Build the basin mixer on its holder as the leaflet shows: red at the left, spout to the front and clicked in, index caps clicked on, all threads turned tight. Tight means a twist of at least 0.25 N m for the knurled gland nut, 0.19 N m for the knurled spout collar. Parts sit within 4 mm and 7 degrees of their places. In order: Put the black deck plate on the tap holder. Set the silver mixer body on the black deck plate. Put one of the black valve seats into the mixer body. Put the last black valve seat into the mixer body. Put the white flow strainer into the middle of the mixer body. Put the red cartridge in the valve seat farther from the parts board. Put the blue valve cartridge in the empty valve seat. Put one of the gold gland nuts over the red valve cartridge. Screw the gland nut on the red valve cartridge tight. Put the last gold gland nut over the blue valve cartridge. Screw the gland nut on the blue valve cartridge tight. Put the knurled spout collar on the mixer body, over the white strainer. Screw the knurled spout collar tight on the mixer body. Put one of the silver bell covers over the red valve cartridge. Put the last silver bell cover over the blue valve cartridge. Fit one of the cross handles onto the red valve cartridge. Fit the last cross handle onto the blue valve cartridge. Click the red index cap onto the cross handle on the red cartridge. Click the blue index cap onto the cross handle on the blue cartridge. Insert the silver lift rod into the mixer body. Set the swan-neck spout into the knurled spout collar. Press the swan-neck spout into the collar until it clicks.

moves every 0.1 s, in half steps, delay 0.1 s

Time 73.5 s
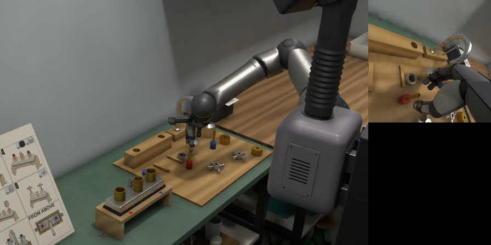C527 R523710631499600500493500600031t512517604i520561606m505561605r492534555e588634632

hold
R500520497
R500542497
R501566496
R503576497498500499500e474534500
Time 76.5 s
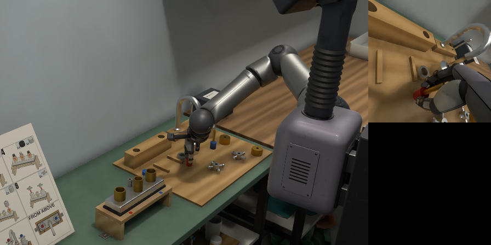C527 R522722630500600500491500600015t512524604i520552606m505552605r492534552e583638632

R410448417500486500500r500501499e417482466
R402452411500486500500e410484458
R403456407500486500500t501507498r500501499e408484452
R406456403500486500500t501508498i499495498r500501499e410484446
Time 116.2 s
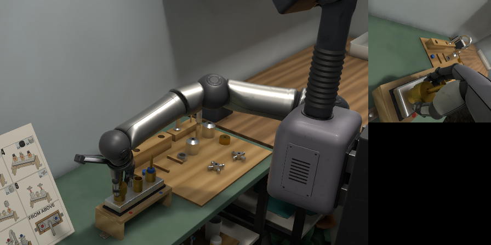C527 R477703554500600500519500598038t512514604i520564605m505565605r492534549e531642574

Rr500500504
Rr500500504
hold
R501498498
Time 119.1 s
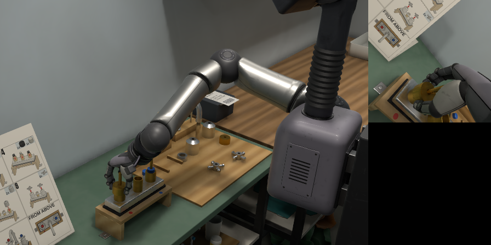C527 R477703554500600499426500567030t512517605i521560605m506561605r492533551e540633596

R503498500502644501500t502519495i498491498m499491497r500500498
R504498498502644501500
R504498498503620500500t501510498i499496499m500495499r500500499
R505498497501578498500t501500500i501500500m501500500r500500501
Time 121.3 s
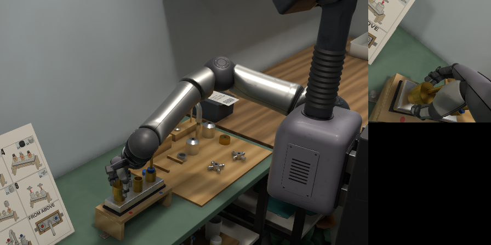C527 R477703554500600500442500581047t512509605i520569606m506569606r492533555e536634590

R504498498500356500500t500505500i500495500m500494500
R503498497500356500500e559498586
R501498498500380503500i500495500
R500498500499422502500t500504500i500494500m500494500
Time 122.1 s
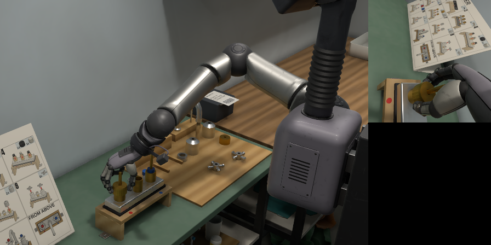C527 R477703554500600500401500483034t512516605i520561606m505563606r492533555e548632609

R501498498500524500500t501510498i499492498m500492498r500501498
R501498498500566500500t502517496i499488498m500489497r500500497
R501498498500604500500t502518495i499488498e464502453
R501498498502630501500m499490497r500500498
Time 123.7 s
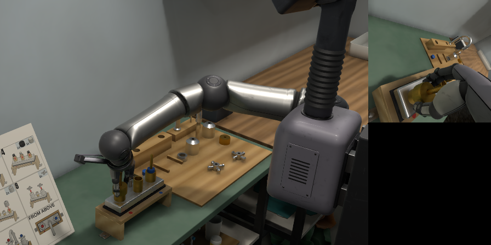C527 R477703554500600500519500598034t511515604i521561606m505563606r492534550e531643575

Rt501495500i499509499r500500503
Ri499505500m500503500r500500504
Rr500500503
Ri500499500r500500503
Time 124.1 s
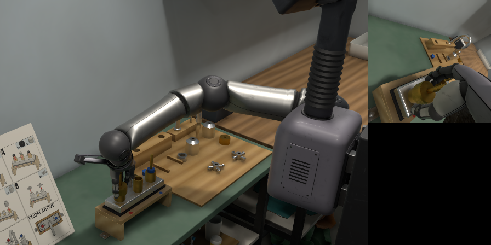C527 R477703553499600500519500598047t512509604i520570605m505569605r492534553e531643574

hold
hold
R502498501500458500500
R502498501500414500500e515466558
R502498501501378498500
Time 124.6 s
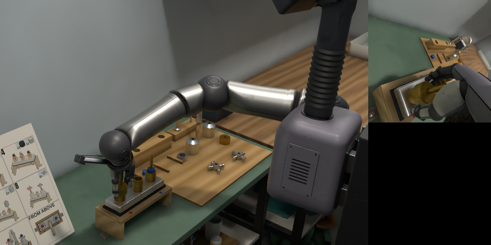C527 R477703553499600500516500599047t512509604i520569605m505569605r492534555e531643575

R503498500501362498500e534452592
R504498498501358498500
R504498498500358500500e548468600
R504498498500358500500
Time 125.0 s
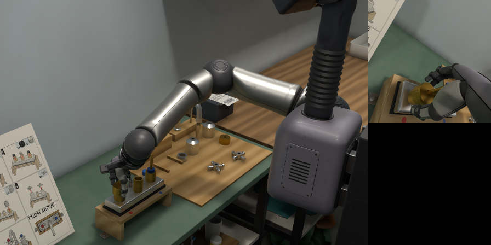C527 R477703554500600500450500587047t512509604i520569605m505569605r492534555e535635588

R504498498500356500500t500505500i500496500m500496500
R503498497500356500500i500495500m500495500e558494588
R503498497500364500500t500505500i500495500m500495500
R501498498499400502500t500504500i500495500m500495500
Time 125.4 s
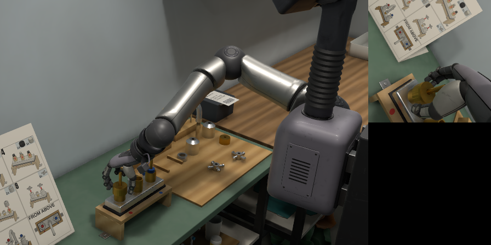C527 R477704554501600500404500527041t512512604i520567605m505566605r492534555e544632603

R500498500499442502500t500504500i500495500m500495500
Rt500504500i500495500m500497500
Rt500504500i499500500m501500500
Rt500506499i499497499m500497498r500500499
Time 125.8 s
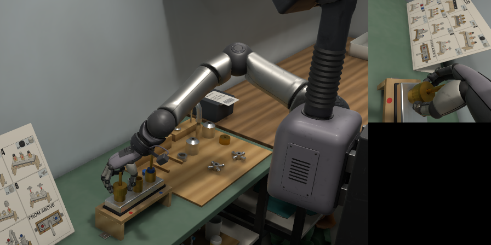C527 R477703554500600500401500484034t513515604i520562605m505562606r492534555e548632609

R501498498500506500500t501512498i499494499m500493498r500500498
R500498497500544500500t501518496i499490498m500490497r500500497e485502483
R500498497500586500500
R500498497500620500500t501518495i499490498m500489497r500500498e455504441
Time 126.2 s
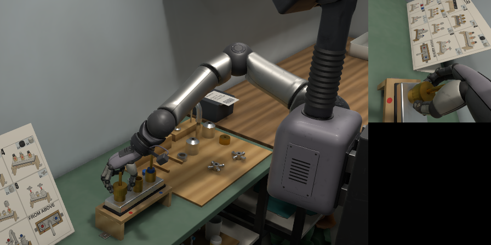C527 R477703554500600500401500488031t513517604i520561605m505561605r492534554e548632608

R501498498500636503500r500500498
R501498498500642503500r500500498
R500498500502644501500t503518496r500500498e446522405
R501498498502644501500
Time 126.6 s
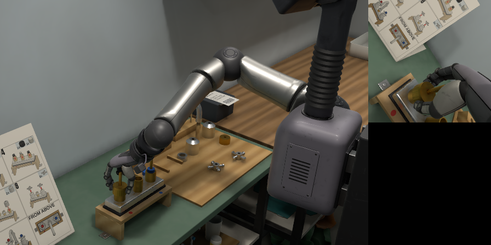C527 R477704554500600499414501552031t512517604i520560605m506561605r492534551e541633598

R501498498502644501500i499492498m499490497r500500498e455546402
R503498497502644501500
R503498497502636501500t502515497i499494499m500493498
R503498497501600498500t501505500i500498500m500498500r500500501
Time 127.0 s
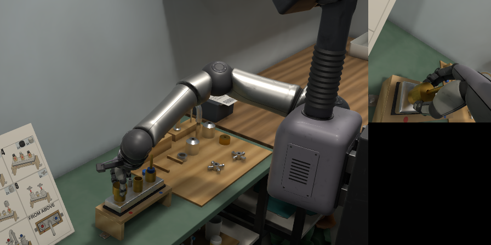C527 R477704554499600500475500597031t512516604i520560605m505560605r492534549e533638583

R503498497501558498500t500499500i500501500m501501500
R503498497500524500500t500498500i500502500m500502500
Rt500496500i500503500m500502500
Rt500495500i500504500m500503500
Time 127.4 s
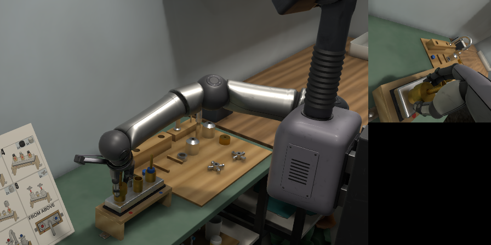C527 R477703554500600500519500598034t512515604i520562605m506563606r492534550e531642574

Rt501494500i500507500m500507499r500500503
Rt501496500i500505500m500505500r500500504
Rt501498500r500500504
R502498501m500501500r500500503
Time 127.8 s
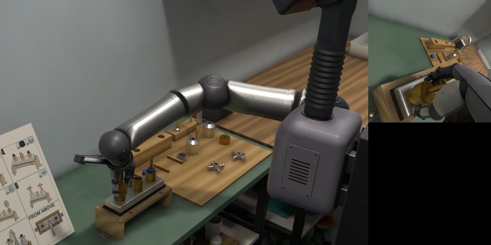C527 R477703553500600500520500598046t512510605i520568605m505568605r492534552e531643574

hold
hold
R501498498500492500500
R501498498500458500500e508488532
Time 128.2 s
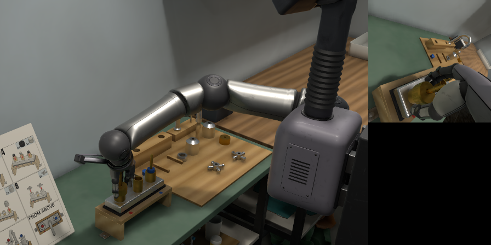C527 R477703554500600500520500598047t513509604i520568605m505569605r492534555e531642574

R500498500500416500500
R500498500500382500500e524460581
R503498500500364500500
R504500498501358498500e540460597
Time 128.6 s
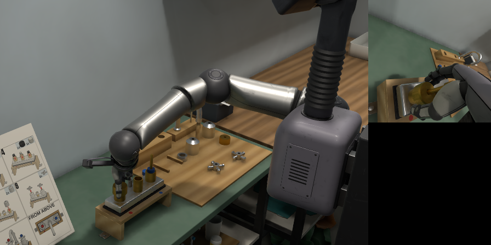C527 R476703554500600500486500599047t513509604i520569605m505569605r492534555e533639581

R504500498501356498500
R504498498500356500500e553478600
R504498498500356500500t500505500i500496500m500496500
R504498498500356500500i500495500m500495500e561498593
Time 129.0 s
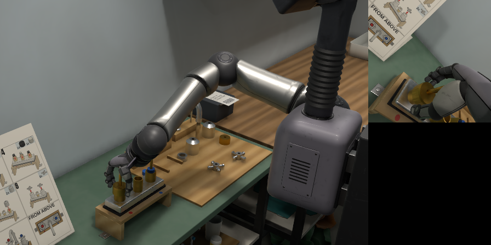C527 R477704554500600500421500561047t513509605i520569605m505569605r492534555e539633595

R501498498499364502500t500505500i500495500m500495500
R500496500500400503500t500505500i500495500m500495500
Rt500504500i500495500m500495500
R498496499499476502500t500504500i500499500m500495500
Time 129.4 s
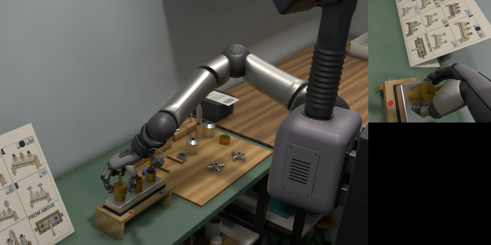C527 R477704554500600501400500493037t513514605i520564605m505564605r492534555e547633608

Rt500504500m500500499
Rt500506499i499496499m500497499
R501498498500508500500t501512498i499493499m500494498r500500498
R501500498500544500500t500511498
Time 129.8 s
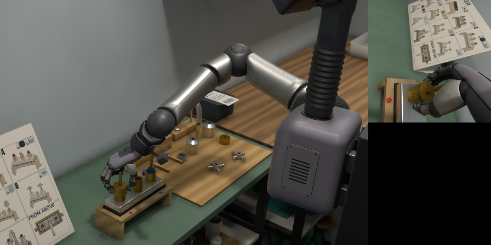C527 R477703554500600500401500483033t513516605i520562605m505562605r492534555e549633609

R500500497500586500500t500512497i499493499r500500497
R500498497500620500500t501512497m500494498e455502441
R500498497502636501500m500493498r500500498
R501498498502642501500t502514497i499492498r500500498
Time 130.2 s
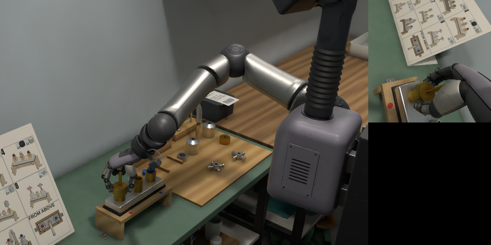C527 R477703554501600500401501517031t512517604i520561605m505561605r492534552e545632605

R501498498502644501500t503517496m500492498r500500498e446522405
R501498498502644501500t503518496i499492498r500500498
R501498498502644501500r500500498e457542404
R501498498502644501500r500501498
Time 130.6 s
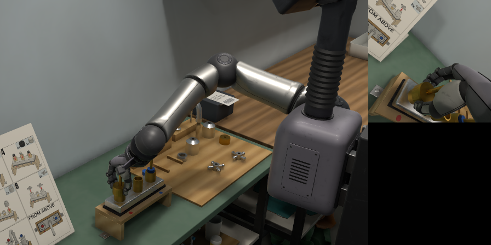C527 R477704554500600500440500580031t512517604i520560605m506561605r492534550e537635591

R503498497500638500500t502514497i499494499m500494498
R503498497500602500500t501505499i500498499m500498499r500500501e480540430
Rt500499500i500501500m500501500
R503498497500524500500t500497500i500502500m500502500
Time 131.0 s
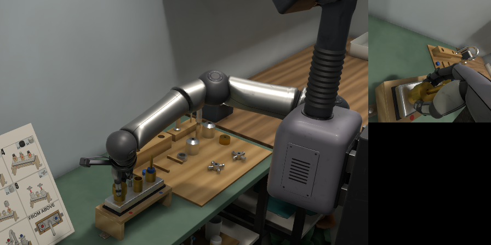C527 R477704554500600500509500600031t511517604i521561605m506561605r492534548e531642577

Rt501496500i500503500m500502500
Rt501496500i500504500m500504500
Rt501495500i499506500m500506500r500500503
Rr500500504
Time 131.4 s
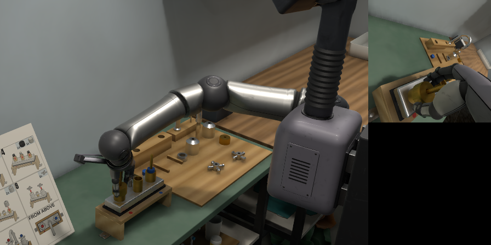C527 R477703554500600500520500598038t512513604i521564605m506565605r492534550e531643574

Rr500500504
Rr500500503
hold
hold
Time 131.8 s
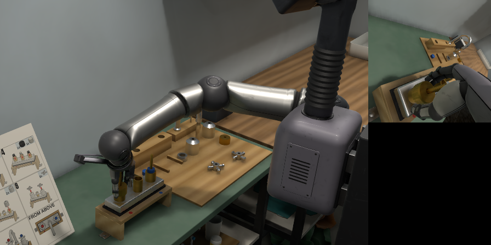C527 R477703553500600500520500598046t512510604i520569605m506569605r492534555e531643574

R503498500500494500500
R503498500500458500500
R500498500500416500500e514468555
R502498501502380501500
R503498500501364498500e533456590
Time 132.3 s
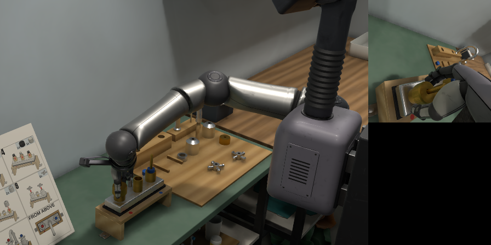C527 R477704554500600500495500600047t512510604i520569605m506569605r492534555e532641578

R504498498501358498500
R504498498501358498500e548468600
R503498497500356500500
R504498498500356500500t500505500i500496500m500496500
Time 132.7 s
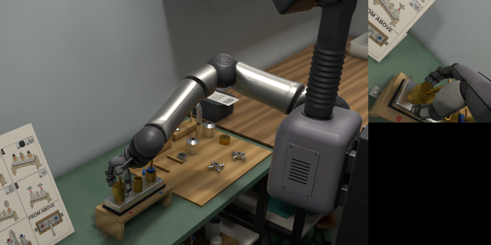C527 R477703554500600500428500569047t512510604i520569605m506569605r492534555e537634592

R504498498500356500500t500506500i500495500m500495500e559492589
R504498498500364500500i500495500m500495500
R500496500499400502500t500504500i500495500m500495500
R498496499t500504500i500495500m500498500
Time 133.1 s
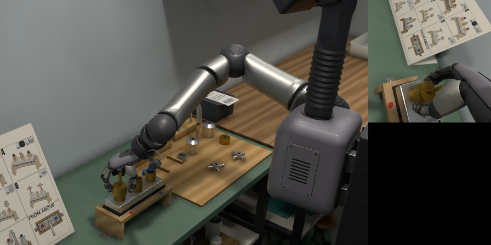C527 R477704554501600501400501500037t512515604i520564605m506565605r492534555e546632606

R498496499499476502500i500498500m499500500
Rt501500500m500499500
Rt500507499i500497500m500496499
Rt501514497i499493499m500492498r500500498
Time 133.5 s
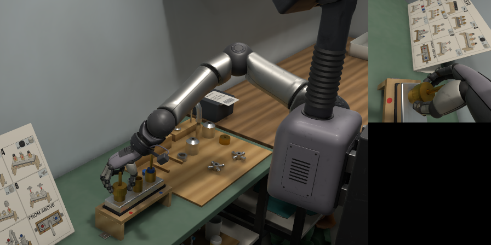C527 R477703554500600500401500483034t513516605i520563605m505564605r492534555e548632609

R501500498500508500500t501518495i499491498m500491497
R501500498500544500500t501517496r500500497e487508487
R501500498500586500500t500518496i499490498m500490498
R500500497500620500500t501518496r500500498
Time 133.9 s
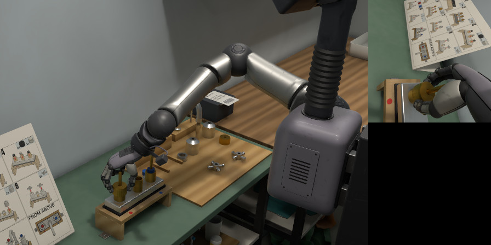C527 R477703554500600500400500493031t513518604i520561605m506562605r492534552e548632609

R500498500502636501500r500500498
R500498500502642501500m499490497r500500498e442514410
R500498500502644501500
R503500500502644501500i499491498r500500498
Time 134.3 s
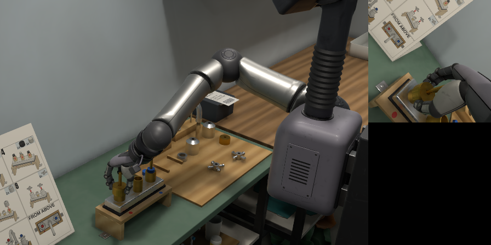C527 R477703553500600500420501560030t512518604i520560605m506562605r492534550e541633598

R503500500502644501500e457540401
R504498498502644501500
R504498498502636501500t501514497i499494499m500493498r500501499e472554411
R504498498502600501500t501505499i500498499m500498499r500501500
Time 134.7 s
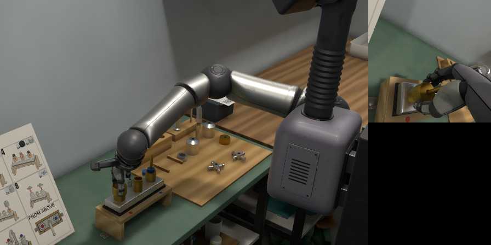C527 R476703554500600500485500599030t512518604i520560605m505561605r492534548e533638583

Rt500499500i500501500m500501500r500500501
Rt500498500i500502500m500502500
Rt500496500i500503500m500503500
R503498500500502500500t500496500i500504500m500504500
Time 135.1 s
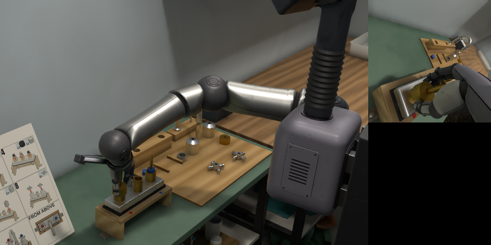C527 R477703554500600500519500598035t512516604i521563605m506564605r492534549e531643575

Rt500493500i499507500m500505500r500500503
Rt500495500i499505500r500500504
Rr500500505
Rt500499500
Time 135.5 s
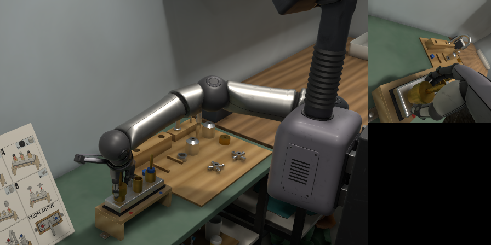C527 R477703554500600500520500598046t512510604i520569605m506568605r492534552e531643575

hold
hold
R501500498500492500500r500500501
R501500498500458500500
R501500498500416500500e513470554
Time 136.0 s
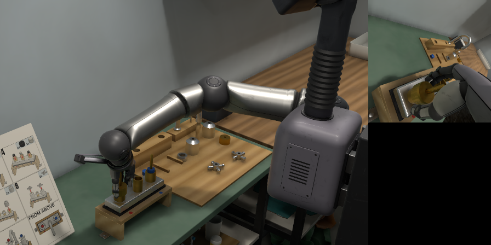C527 R477703554500600500519500598047t512509604i520569605m506569605r492534555e531643575

R500498500500382500500
R503498500500364500500e533456593
R503498500500358500500
R504498498500356500500e548466600
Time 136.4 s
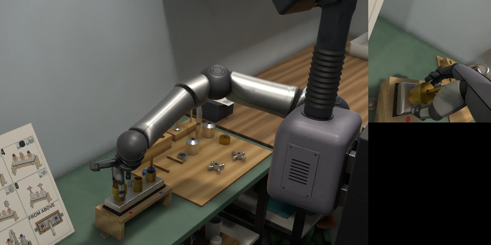C527 R476704554500600500468500595047t512509604i520569605m506569605r492534555e534638584

R504498498500356500500
R504498498500356500500t500505500i500496500m500496500e559484596
R504498498500356500500i500495500m500495500
R503498497500364500500t500505500i500495500m500495500e553502574
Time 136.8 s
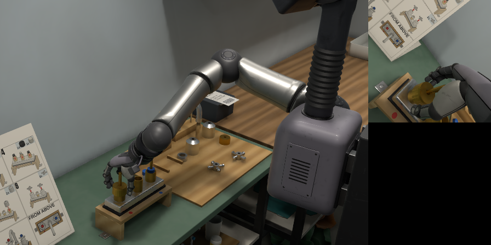C527 R477704554500600500411500545046t512510604i520569605m506568605r492534555e541633600

R501496498500400503500t500504500i500495500m500495500
R498496499500442503500t500504500i500495500m500495500
Rt500504500i501500500m499500500
Rt500504500i500501500m500501500
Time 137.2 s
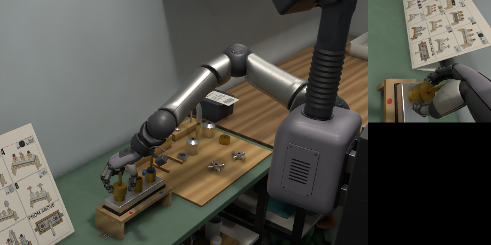C527 R477703554500600500401500486035t512515605i520563605m505563606r492534555e548633609

Ri500498499m500497499
R501498498500508500500t501510498i499493499m500493498r500500498
R500500500498544499500t502517496i499490498m500490497
R501500498500586500500t502518495m500490497r500500497e469500462
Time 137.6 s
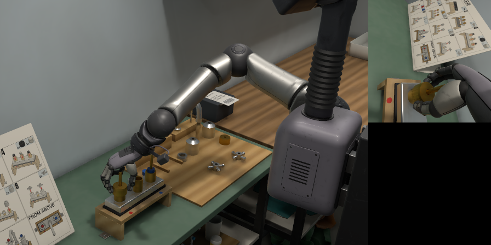C527 R477703554499600500401500484032t512517605i520562605m505562605r492534555e549633609

R501498498500620500500t502516496i499492499m500491498
R500498497502636501500t501512497i499493499m500492498r500500498
R500498497500642503500t501514497i499492499m500491498r500500498e443514411
R501498498502644501500t502516496r500500498
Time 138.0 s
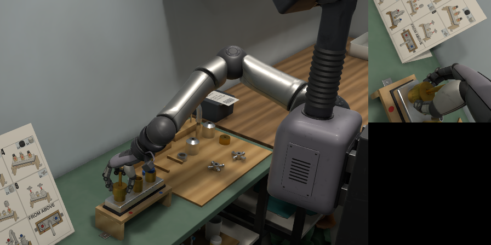C527 R477703554501600500406501534031t512518604i520561605m505562605r492534552e543633602

R501498498502644501500t502519495i498492498m499491497r500500498e449532400
R501498498502646501500t503519495r500500498
R501498498502644501500r500500498e461548399
R504498498500636500500t502515497i499494499m500493498
